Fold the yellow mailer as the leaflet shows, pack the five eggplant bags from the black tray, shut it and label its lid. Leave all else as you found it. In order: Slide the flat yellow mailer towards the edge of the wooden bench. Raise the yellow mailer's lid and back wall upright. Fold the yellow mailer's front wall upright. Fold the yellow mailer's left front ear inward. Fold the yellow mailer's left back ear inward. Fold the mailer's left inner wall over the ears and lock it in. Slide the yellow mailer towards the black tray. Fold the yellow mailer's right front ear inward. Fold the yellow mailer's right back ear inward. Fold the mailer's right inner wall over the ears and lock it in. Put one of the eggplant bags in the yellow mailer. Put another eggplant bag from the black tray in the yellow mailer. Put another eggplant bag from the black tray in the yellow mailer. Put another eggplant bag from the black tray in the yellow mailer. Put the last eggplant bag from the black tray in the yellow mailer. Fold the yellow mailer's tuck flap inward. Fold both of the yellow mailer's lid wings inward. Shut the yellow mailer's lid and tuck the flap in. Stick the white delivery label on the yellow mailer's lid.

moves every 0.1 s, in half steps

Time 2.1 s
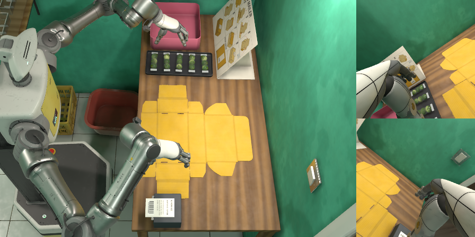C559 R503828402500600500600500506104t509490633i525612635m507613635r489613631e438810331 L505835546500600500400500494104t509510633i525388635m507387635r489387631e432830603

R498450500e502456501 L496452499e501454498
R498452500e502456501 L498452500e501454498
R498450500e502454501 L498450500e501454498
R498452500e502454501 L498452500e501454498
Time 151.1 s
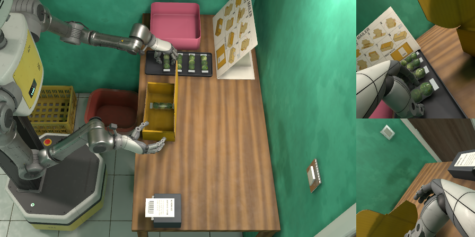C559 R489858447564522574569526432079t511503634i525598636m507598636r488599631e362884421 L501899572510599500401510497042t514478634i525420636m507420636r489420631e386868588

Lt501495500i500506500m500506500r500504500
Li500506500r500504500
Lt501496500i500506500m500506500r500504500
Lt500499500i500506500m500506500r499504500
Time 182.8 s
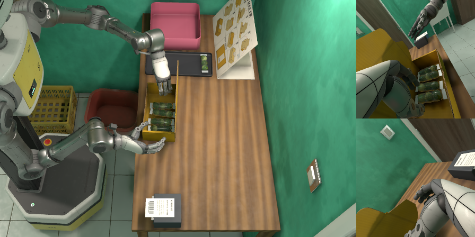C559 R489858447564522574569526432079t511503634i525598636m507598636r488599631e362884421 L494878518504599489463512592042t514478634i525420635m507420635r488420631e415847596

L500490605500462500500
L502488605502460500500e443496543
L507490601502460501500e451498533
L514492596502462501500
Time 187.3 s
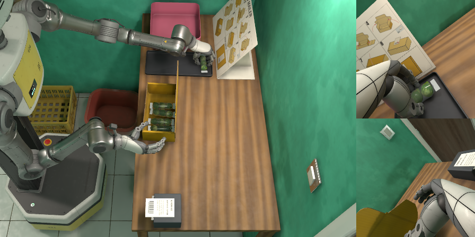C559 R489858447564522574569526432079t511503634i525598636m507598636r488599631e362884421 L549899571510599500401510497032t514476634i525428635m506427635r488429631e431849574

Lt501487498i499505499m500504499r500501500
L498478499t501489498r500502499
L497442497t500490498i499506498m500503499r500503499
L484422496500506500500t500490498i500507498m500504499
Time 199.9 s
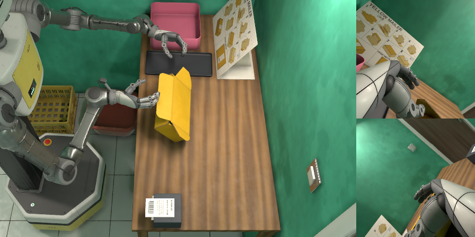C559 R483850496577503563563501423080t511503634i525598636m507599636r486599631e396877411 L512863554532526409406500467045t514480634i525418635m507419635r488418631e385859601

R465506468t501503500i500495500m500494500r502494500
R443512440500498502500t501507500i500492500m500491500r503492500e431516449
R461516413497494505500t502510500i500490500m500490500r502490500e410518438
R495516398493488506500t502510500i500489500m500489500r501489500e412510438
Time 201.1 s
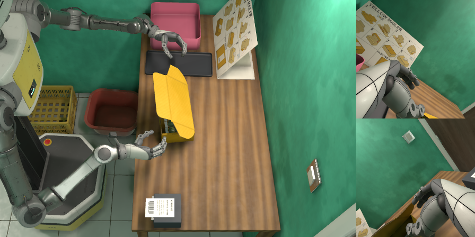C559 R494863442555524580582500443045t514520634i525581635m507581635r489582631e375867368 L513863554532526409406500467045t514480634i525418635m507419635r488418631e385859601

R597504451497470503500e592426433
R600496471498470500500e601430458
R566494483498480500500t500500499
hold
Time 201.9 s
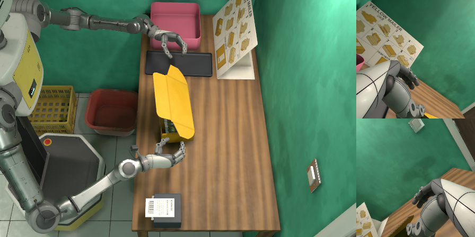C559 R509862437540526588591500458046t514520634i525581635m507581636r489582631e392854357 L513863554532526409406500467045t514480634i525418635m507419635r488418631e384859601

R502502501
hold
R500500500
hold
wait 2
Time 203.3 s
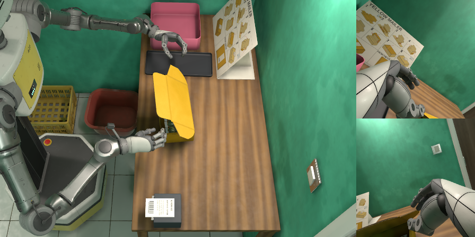C559 R491856447553548570584464460026t515530634i525571635m507573635r489573631e388853355 L513863554532526409406500467045t514480634i525418635m507419635r488418631e385859601

R453480543467504484500t500505499i500497499m500498500e520504514
R460482545465504484500t500500501i500501500e529504517
R466484546465504482500t500499501i500502501e533510525
R469488549466504482500i500502501e533516533
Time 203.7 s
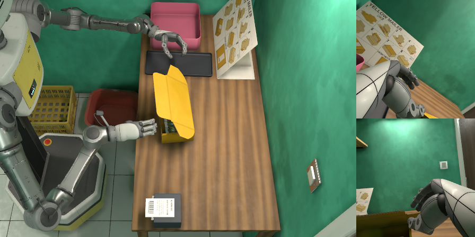C559 R482852455562556555577445468024t515531634i525571635m507571635r489572631e393855359 L513863554532526409406500467045t514480634i525418635m507419635r488418631e385859601

R475490550467502484500
R480490552467502484500
R487492555467504484500
R494496557467504484500e546518560
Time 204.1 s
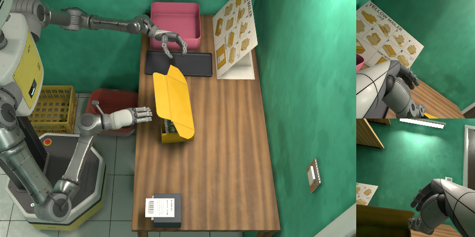C559 R479851465571558539568429481025t515530634i525572636m507571635r489572631e400859369 L513863554532526409406500467045t514480634i525418635m507419635r488418631e385859601

R499498560465504484500e551512561
R501500562465504482500e549508562
R503500561466504482500e545506565
R503500559467504484500e543504563
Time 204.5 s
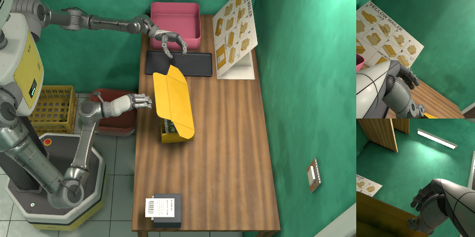C559 R479851478580556523558418498025t515530634i525572636m507571635r489572631e409861382 L513863554532526409406500467045t514480634i525418635m507419635r488418631e385859601

R503500559467504484500e541502564
R502500557467504484500e538500559
R501500537479502489500e524498537
hold
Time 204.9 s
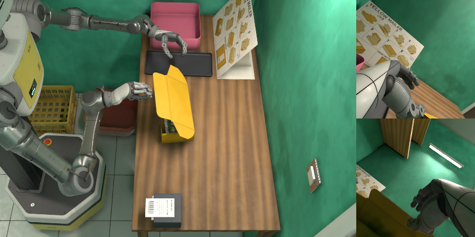C559 R480851488586550509548414514025t515530634i525572636m507571635r489572631e416862394 L513863554532526409406500467045t514480634i525418635m507419635r488418631e384859601

hold
hold
hold
R498498499
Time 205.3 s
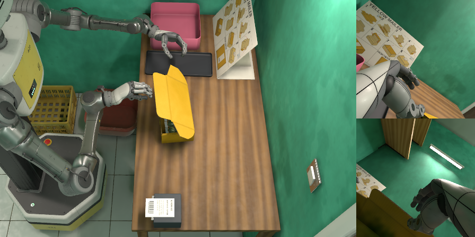C559 R480851488586550509548414514025t515530634i525572636m507571635r489572631e416862394 L513863554532526409406500467045t514480634i525418635m507419635r488418631e384859601

R495496497
hold
hold
hold
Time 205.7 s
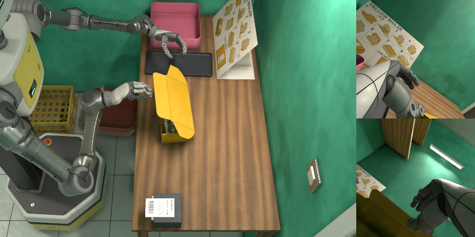C559 R480851488586550509548414514025t515530634i525572636m507571635r489572631e415862394 L513863554532526409406500467045t514480634i525418635m507419635r488418631e384859601

hold
R516500500500500506500
R533502502501500510500
R538506503500500508500m500501500
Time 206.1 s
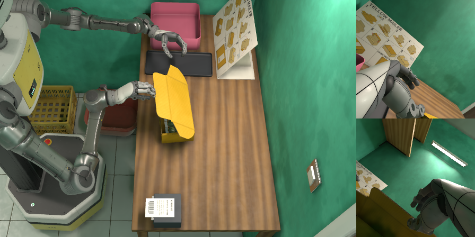C559 R483851488584553509552416514025t515530634i525572636m507571635r489572631e417861394 L513863554532526409406500467045t514480634i525418635m507419635r488418631e384859601

R531512500e515488502
R529518499
R527518499
R516510500
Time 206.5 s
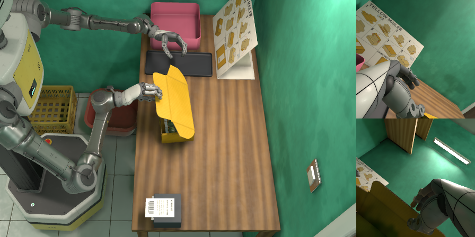C559 R490855489583554509553416514026t515530634i525572636m507572635r489572631e419860395 L513863554532526409406500467045t514480634i525418635m507419635r488418631e384859601

hold
hold
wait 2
Rt500502500i500497500m500499500r500498500
Rt501505500i500494500m500495500r500495500
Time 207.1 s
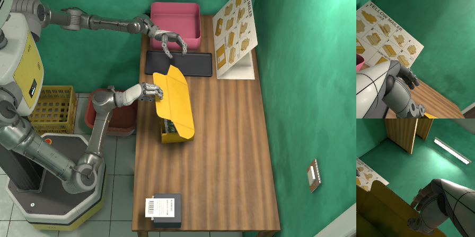C559 R491855489583554509553416514024t515531634i525570636m507572635r489571631e419859395 L513863554532526409406500467045t514480634i525418635m507419635r488418631e384859601

Rt501505500i500494500
Rt501505500i500494500m500495500r500495500
Rt501505500i500494500m500495500r500495500
Rt501504500i500494500m500495500r500495500
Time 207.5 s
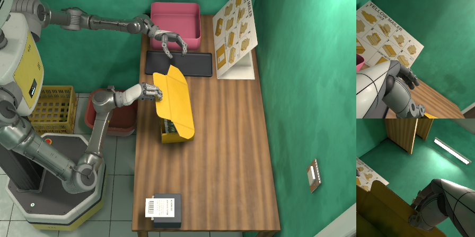C559 R491855489583554509553416514010t516537634i525563636m507565635r489565631e419859395 L513863554532526409406500467045t514480634i525418635m507419635r488418631e384859601

Rt501504500i500493499m500495500r500495500
Rt501504500i500493499m500495500r500495500
Rt501504500m500495500r500495500
Rt500499500i499500500m500495500r500495500
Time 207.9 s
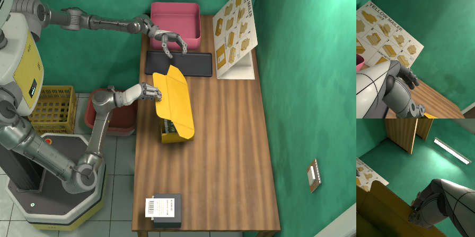C559 R491855489584554509553416514002t517540635i525557636m507559635r489558631e419859395 L513863554532526409406500467045t514480634i525418635m507419635r488418631e384859601

Rt500501500i500499500m500498500r500496500
Rt501509497i499494498m500499499r500495500
Rt502518494i498490496m500498498
Rt502523491i497487494m500496497
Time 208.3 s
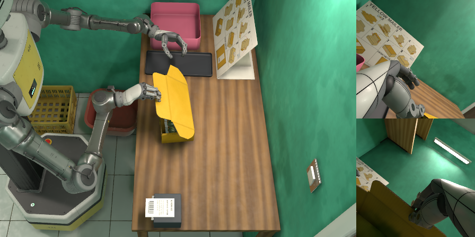C559 R491855489583554509553416514000t517542634i525557636m507557634r489554632e419859395 L513863554532526409406500467045t514480634i525418635m507419635r488418631e384859601

R501496498500500502500t502521492r500496498
R515482500500500508500t502521492i498487495r500495498
R531468500500500515500t502520492
R540460502499500519500t502520492m499497499e538472513
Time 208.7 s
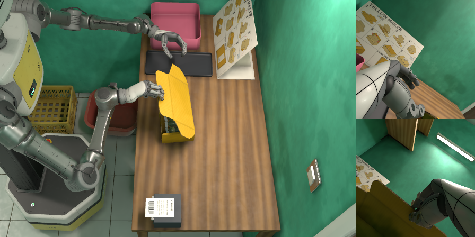C559 R495852490579560509559420515000t517542634i526556636m507556634r488554632e421858396 L513863554532526409406500467045t514480634i525418635m507419635r488418631e384859601

R542460502499500519500t502521492e543468514
R542462502499500519500t502521492e541466514
R544464501498500517500t502521492
R546468503498500515500t502521492r500495498
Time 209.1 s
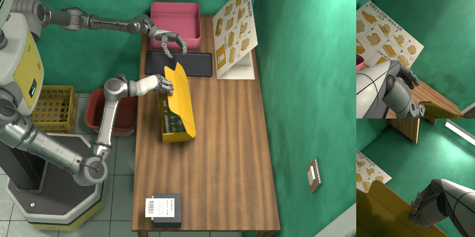C559 R503845490572569508568428516000t517542634i526556636m506556634r488554632e429851399 L513863554532526409406500467045t514480634i525418635m507419635r488418631e384859601

R548472502500500515500t502520492i496487494
R548474502500500515500t501520492
R550476502499500513500t501520492r501494497e534464514
R552480501500500508500t501520492e533464514
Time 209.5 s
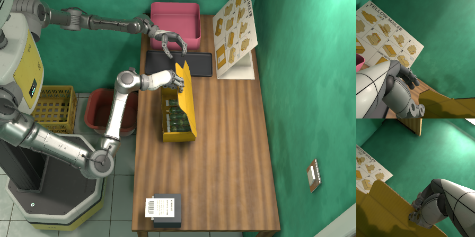C559 R515841492563577507576437517000t517542634i524557636m506556634r489553632e436845403 L513863554532526409406500467045t514480634i525418635m507419635r488418631e384859601

R548484502501500506500t501520492e526468514
R529488501501500504500t501520492i498486494r500496498
Rt501520492r500497499
Rt501520492
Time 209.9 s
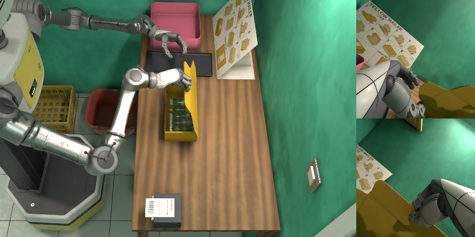C559 R520839492561579507577439517000t517542634i524557636m506556634r489553631e440840405 L513863554532526409406500467045t514480634i525418635m507419635r488418631e384859601

Rt501520492
Rt500520492r500496498
Rt500520492
Rt500520492 L489504474509502502500
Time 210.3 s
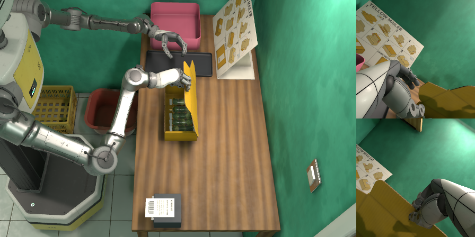C559 R520839492561579507577439517000t517542634i524557636m506556634r489553631e440840405 L513863554532526409406500467045t514480634i525418635m507419635r488418631e384859601

Rt500520492 L475514432522502507500
Rt500520492 L464520400534502510500
Rt500520492 L462520390536502511500
Rt500520492 L465522395534502510500
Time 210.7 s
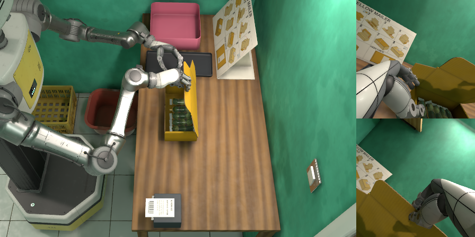C559 R520839492561579507577439517000t517542634i524557636m506556634r489553631e440840405 L506869535528548417405499468045t514480634i525418635m507419635r488418631e384866591

Rt500520492 L472528406529502507500
Rt499520492 L480532429522502505500
Rt499519492 L488536453
Rt499519492 L494536477
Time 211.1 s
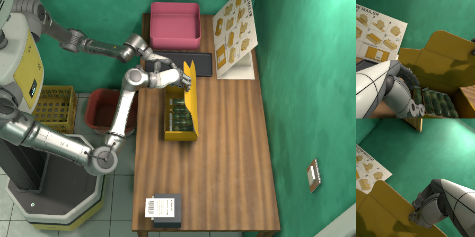C559 R520839492561579507577439517000t517542634i524557636m506556634r489553631e440840405 L503875523525559423405500469045t514480634i525418635m507419635r488418631e385872580

Rt499519492m500498499 L496532491500500500500
Rt499519492 L497522497
Rt499519493
Rt499519493r500497499 L498508499
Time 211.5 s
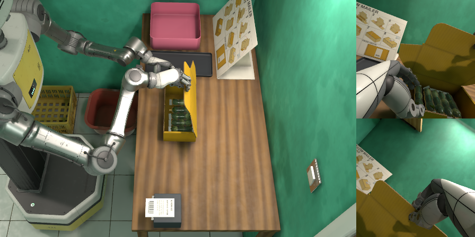C559 R520839492561579507577439517000t517542634i523557636m506556634r489552631e440840405 L503879521526559424405501469045t514480634i525418635m507419635r490418631e384874578

R498496499t498519493
Rt498520492
R501500498500500494500t498520492 Lr498499501
R505506495499500482500t498520492
R511512493499500473500t498519493 Lr497499501
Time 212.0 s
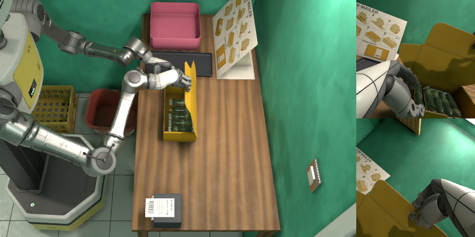C559 R521839492567574506572433517000t517543634i524558636m506556634r488553632e439841405 L503879521526559424405501469045t514480634i525418635m507419635r490418631e384874578

R519518495499500473500t498519493
R528522495500500475500t497518493r500496498
R532526496500500475500t497518493i498484493 Lr497500501
R528526497499500482500t497517493m500496498r501495497
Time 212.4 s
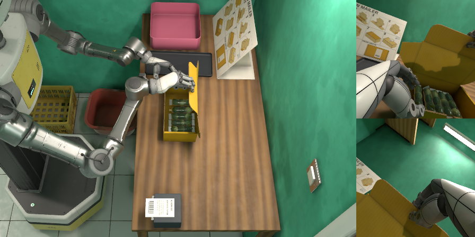C559 R526840492580560506559421517000t518545633i524559636m506557635r488554632e436845405 L503879521526559424405502469045t514480634i525418635m507419635r489417631e384874577

Rt502519493i499485494r501496498 Lr497501501
R510518498t502518493
R505514497500500500500t502518493i498484494r500496498
Rt502518493 Lr497500500
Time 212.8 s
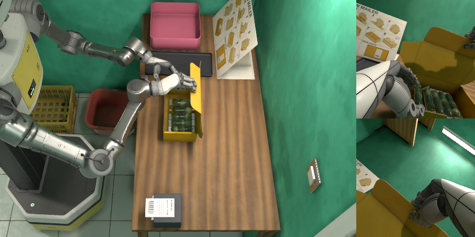C559 R527841492581558507557419517000t518545633i526560636m506557634r489554632e436845405 L503879521526559424405502469045t514480634i525418635m507419635r489418632e384874577

Rt502518493
R508516498500500498500t502518493 Lr496500500
R518526498499500488500t502518493r500496498
R524534498498500482500t502518493i495483493e500504506
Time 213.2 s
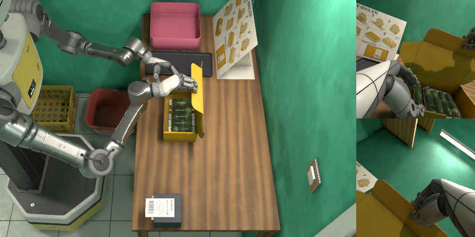C559 R529843491585553507551416517000t518545633i526560637m506558635r489554632e435846405 L503879521526559424405502469045t514480634i525418635m507419635r488418631e384874577

R526540497497500480500t502518493e502502508
R526538497499500480500
R524538496499500480500
R522536497499498480500
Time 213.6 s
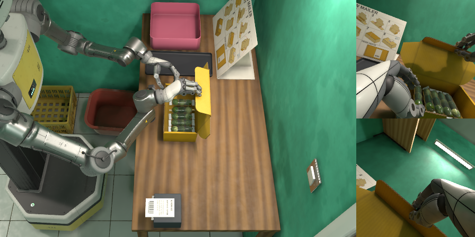C559 R534849492592540506538409517000t518545634i523560637m506557635r488554631e436846407 L503879521526559424405502469045t514480634i525418635m507419635r488418631e384874578

R520536497499500480500t503518492i499483493r500497499
R516530496498500484500 Lr497499501
hold
R501508498500500498500
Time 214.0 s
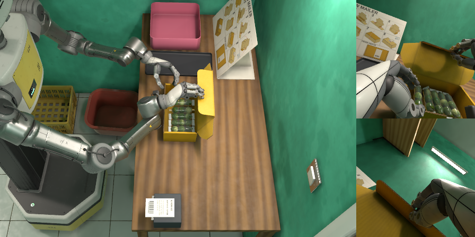C559 R537853491595530507529406518000t517544634i525559636m506557634r488553631e437846411 L503879521526559424405502469045t514480634i525418635m507419635r488418631e384874578

hold
hold
L499510502r498499501
R503506497
R508510498500500500500
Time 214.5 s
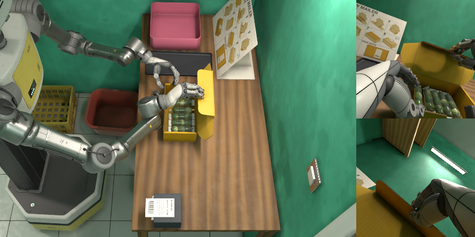C559 R537853491595530507528406518000t517544634i525559636m506557634r488554631e437846411 L503879521526559424405502469045t514480634i525418635m507419635r489418632e384874578

R512514497500500498500
R512516497499500496500
R510512498
R505508497 Lr497498500
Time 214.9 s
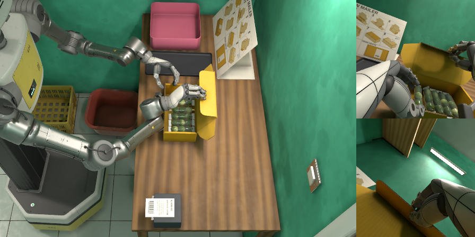C559 R539855491596527507526405518000t517544634i525559636m506557634r488553631e438845413 L503879521526559424405502469045t514480634i525418635m507419635r489418632e384874578

R501504498500500500500t504520491m500497498
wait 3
Lr496498501
hold
R491496498500502506500
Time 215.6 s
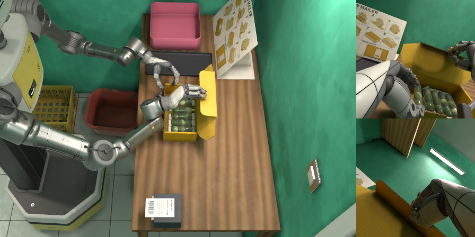C559 R540855491596527507525405517000t518544633i525559636m506557634r488554631e438845413 L503879521526559424405502469045t514480634i525418635m507419635r489418631e384874578

R475480498499502513500
R458468498500500516500
R452466500501498518500
R451470500501500518500e484512471
